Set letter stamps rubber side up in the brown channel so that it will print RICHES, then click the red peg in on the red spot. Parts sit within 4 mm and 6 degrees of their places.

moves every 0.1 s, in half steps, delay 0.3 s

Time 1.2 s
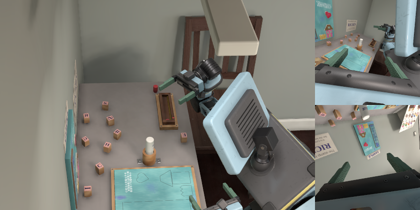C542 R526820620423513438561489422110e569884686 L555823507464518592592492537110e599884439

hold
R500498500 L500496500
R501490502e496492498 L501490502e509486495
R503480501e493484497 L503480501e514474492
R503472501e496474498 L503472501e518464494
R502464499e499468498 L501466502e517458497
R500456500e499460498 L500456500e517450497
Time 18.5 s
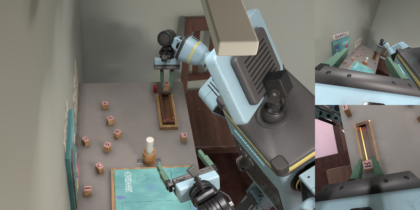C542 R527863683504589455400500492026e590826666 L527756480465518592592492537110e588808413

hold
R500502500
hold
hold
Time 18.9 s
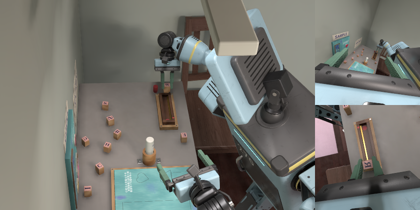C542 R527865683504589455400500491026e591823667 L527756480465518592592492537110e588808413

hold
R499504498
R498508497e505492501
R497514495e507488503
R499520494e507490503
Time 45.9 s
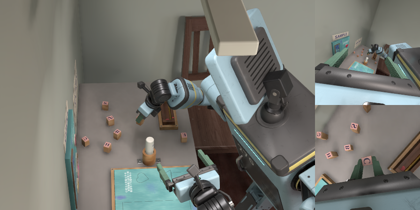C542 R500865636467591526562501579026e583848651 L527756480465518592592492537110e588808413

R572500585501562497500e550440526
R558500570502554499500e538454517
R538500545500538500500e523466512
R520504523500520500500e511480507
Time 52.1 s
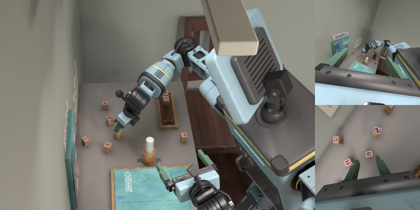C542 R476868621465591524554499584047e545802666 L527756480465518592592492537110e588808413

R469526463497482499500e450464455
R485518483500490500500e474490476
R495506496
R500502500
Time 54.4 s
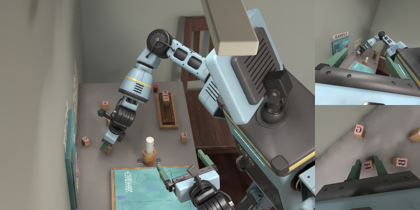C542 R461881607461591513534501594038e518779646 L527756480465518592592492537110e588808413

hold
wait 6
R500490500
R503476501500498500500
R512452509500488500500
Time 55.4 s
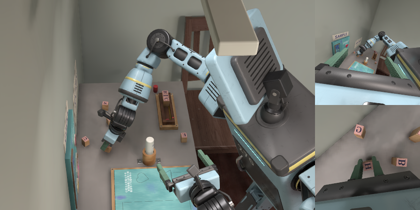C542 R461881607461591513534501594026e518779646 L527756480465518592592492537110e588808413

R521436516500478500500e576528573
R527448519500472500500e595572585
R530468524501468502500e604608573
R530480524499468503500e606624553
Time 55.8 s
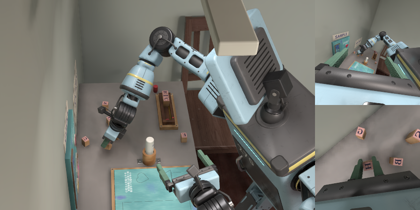C542 R462875608460591512530500595026e522779651 L527756480465518592592492537110e588808413

R530478524498468501500e601614533
R540484532500460500500e603594520
R556494548501450502500e616574515
R566498556501446502500
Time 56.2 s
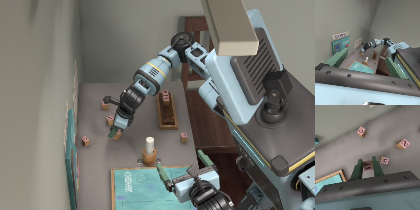C542 R469867613458591503508501600026e544800666 L527756481465518592592492537110e588809413

R570498559501442502500
R570498559501438502500
R572500559501436502500
R575500560501436502500
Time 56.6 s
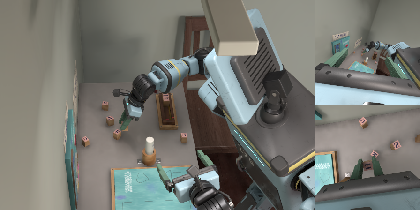C542 R481864622460591488474501596026e569816670 L527756480465518592592492537110e588809413

R578500561501434502500
R583500565500430500500
R586500570500428500500
R589502571501426502500
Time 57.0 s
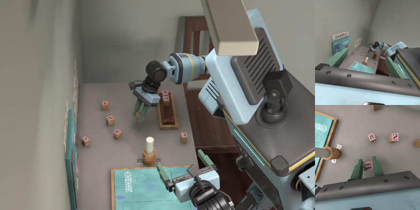C542 R497864635469591471433500574026e590818670 L527756480465518592592492537110e588808413

R589502571501426502500
R572502559500436500500
R551506542502452499500
R528514523502470499500
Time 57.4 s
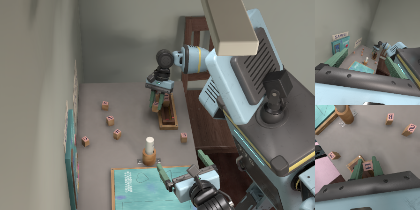C542 R516864650487590459404500530026e601815668 L527756480465518592592492537110e588808413

R511518510
R504516502500496500500
R500510500
hold
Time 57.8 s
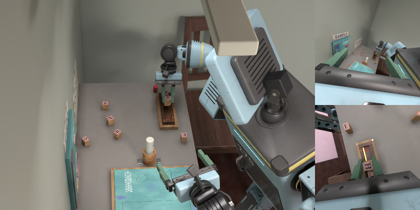C542 R528866660503590457400500493026e603813669 L527756480465518592592492537110e588808413

hold
R500502500
hold
R500500500
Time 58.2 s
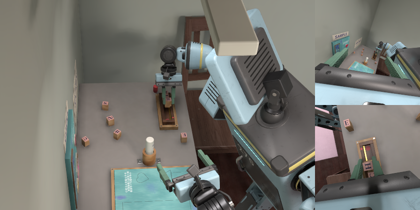C542 R528868660504590457400500491026e603813669 L527756480465518592592492537110e588808413

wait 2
R499502503
R499504505
R499508510
R500512512
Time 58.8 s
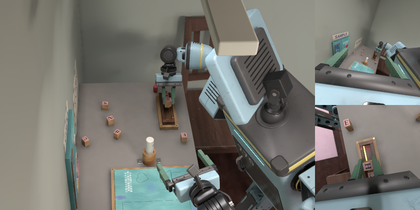C542 R528868660504590458400500492026e603813669 L527756480465518592592492537110e588808413

R500512512
R499512510
R499512505501502502500
R499510503
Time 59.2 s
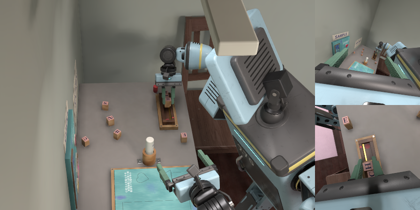C542 R528870662504590457400500491026e602814669 L527756480465518592592492537110e588808413

R498506501
R497504502
R497506502
R498508501
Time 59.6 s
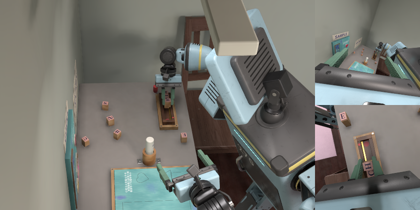C542 R528872664503591458400500492026e602815668 L527756480465518592592492537110e588808413

R498510501
R499514503
R500512504
R501508506
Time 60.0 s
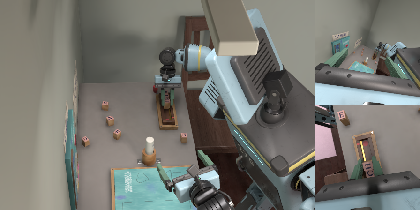C542 R527874664503591458400500492026e601815668 L527756480465518592592492537110e588808413

R501506506
hold
hold
hold
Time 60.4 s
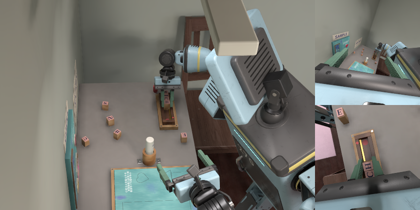C542 R527876664503590458400499492026e601816668 L527756480465518592592492537110e588808413

R499500503502500499510
hold
R501492502
R502480499501502497500e503482505
R503464493501506495500e500478507
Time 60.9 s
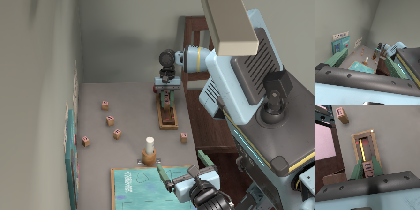C542 R527876664503590458400500492027e600816668 L527756480465518592592492537110e588808413

R505456488503510489504
R511466472505524474500
R517484455511538461517
R524494442521550453500
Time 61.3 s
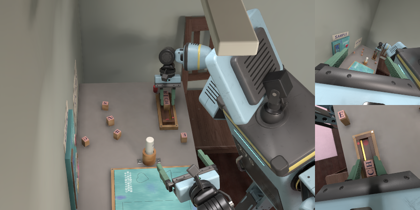C542 R527872664504591458400502494036e601813669 L527756480465518592592492537110e588808413

R528498434528556449500
R529500432533558455500
R527500433539558460500
R526500434542556466500e466492509
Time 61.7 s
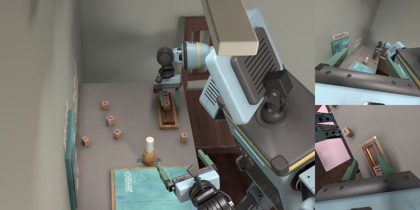C542 R531867655517592464406526522057e599808671 L527756480465518592592492537110e588808413

R523500437546556472500e463506504
R521504438547556481500e459510501
R521508441548554487500e456516501
R518518448544550492500e453518500
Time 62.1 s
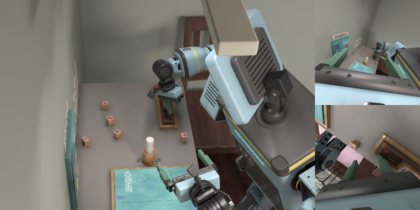C542 R536867642532592478431538562057e593804673 L527756480465518592592492537110e588808413

R512526458538544498500
R509526472526532501500
R503518486513516502500
R501508495505506501500
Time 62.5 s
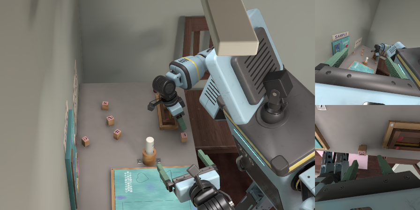C542 R541869629538593497467516593057e583807673 L527756480465518592592492537110e588808413

hold
R500500500
hold
hold
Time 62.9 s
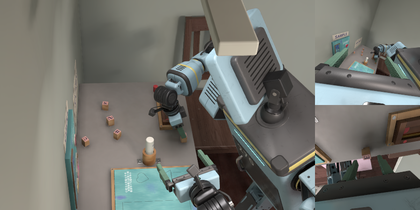C542 R543874624537593506486499599057e577807673 L527756480465518592592492537110e588808413

hold
R500504500499500498484
R500506500
R502514499498502501500
R503522498
R504526500500502500500
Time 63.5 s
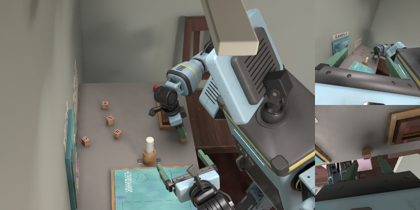C542 R543874624537593506486500599056e577807673 L527756480465518592592492537110e588808413

R504526500500502500497
R503522501
R503514501
R502508499
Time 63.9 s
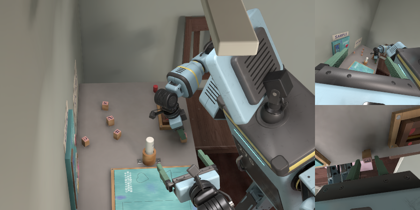C542 R543878623537593505487500599041e577807673 L527756480465518592592492537110e588808413

hold
hold
R500498500500500500479
hold
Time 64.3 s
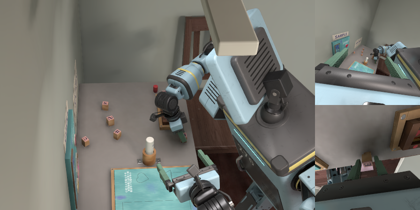C542 R544882623537593504488500599038e577808673 L527756480465518592592492537110e588808413

R500500500
hold
hold
hold
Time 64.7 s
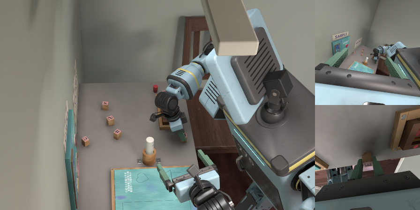C542 R544882623537593504488500599027e577808673 L527756480465518592592492537110e588808413

R498490501
R499476503500498500500
R499454510500486500500
R493436520500472500500
R486438539500452500500
R479450554500434500500
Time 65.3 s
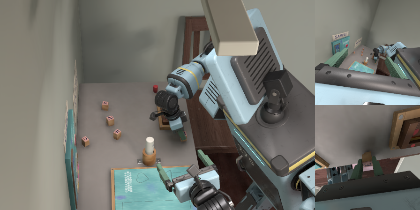C542 R544879624537593504487500599027e578808673 L527756480465518592592492537110e588808413

R473472565500422500500
R471492568501418502500e515474505
R469500570501416502500e527480503
R468500568501414502500e544496499
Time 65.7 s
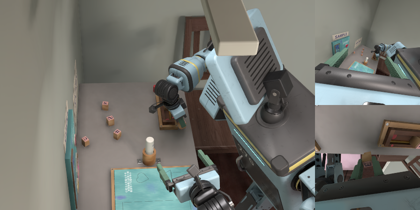C542 R541866631533593516455501589027e580805674 L527756480465518592592492537110e588808413

R469500565501416502500e557512494
R470500560499420503500e564512490
R475504548499432503500e556512488
R481506535501450502500e544524488
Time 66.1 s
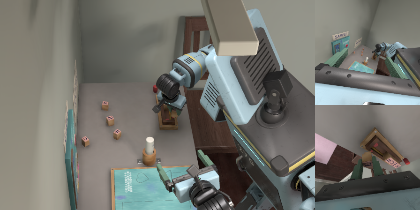C542 R534865646517593533411501545027e586801674 L527756480465518592592492537110e588808413

R490512518500470500500e530530487
R496518505500488500500e514524492
R498516501500496500500e502512496
R500510500
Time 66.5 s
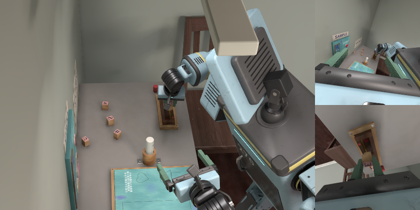C542 R529866656500593537400500501027e598805672 L527756480465518592592492537110e588808413

hold
R499500498
hold
hold
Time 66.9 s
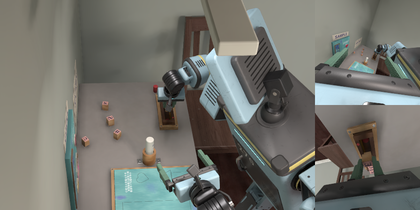C542 R528869658497593537400500491027e600808671 L527756480465518592592492537110e588808413

hold
R500504504
R500508507500502500500
R497512511
R497514514
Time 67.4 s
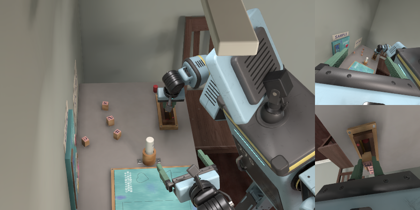C542 R528869658497593537400500491027e600808671 L527756480465518592592492537110e588808413

R499512510
R500510504
R498506501
R496504500
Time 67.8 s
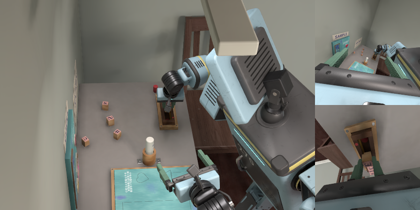C542 R528871660497593537400500492027e600808671 L527756480465518592592492537110e588808413

R496506500
R497508499
R498510501
R500514504
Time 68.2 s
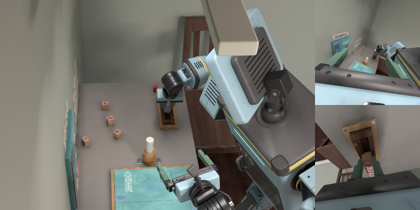C542 R527873661497593537400500492027e599809671 L527756480465518592592492537110e588808413

R500512504
R500510504
hold
hold
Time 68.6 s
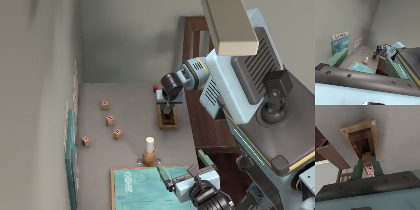C542 R527875661497593537400500492026e599809671 L527756480465518592592492537110e588808413

hold
R501504502500500500510
R500502500
R500492500
R500480500
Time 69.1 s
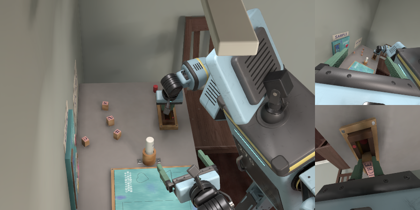C542 R527876661497593537400500492026e599809671 L527756480465518592592492537110e588808413

R500466500
R493456500500498500503
R475466494500494500500
R452484489500490500508
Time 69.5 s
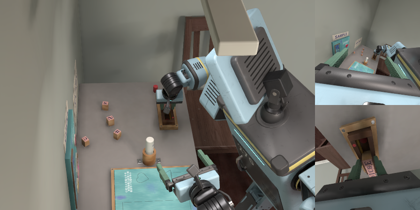C542 R527874661497593537400500492036e599809671 L527756480465518592592492537110e588808413

R423496483503486501500
R402500477503482501500
R389500473503480501500
R386500472503480501500
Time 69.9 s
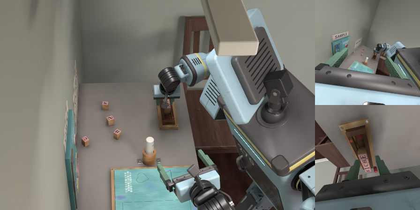C542 R522867660495593537401500488047e595808672 L527756480465518592592492537110e588808413

R383500472503480501500
R383502472503478501500
R386508472502478503500
R393516473502480503500
